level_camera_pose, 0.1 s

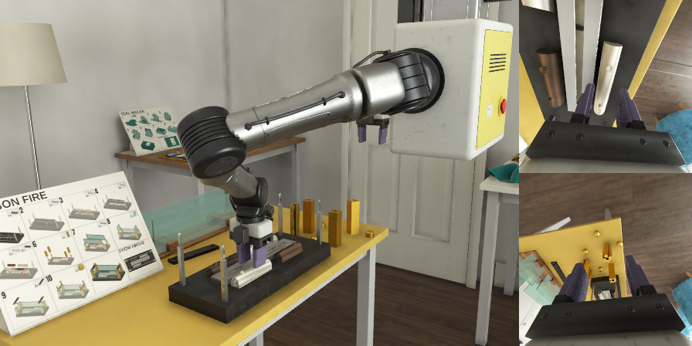R 365 271 1593, 0 100 0, 79 0 -61, 60. L -31 480 1117, 0 100 1, 79 0 -61, 36. Base. Camera 1369, -1 23 97, 100 3 0
R591568648500600500579500439060 L492620529500600501579500439036 B500500500

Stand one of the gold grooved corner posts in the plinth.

R585574640500600500580500440050 L491607525500600501579500439036
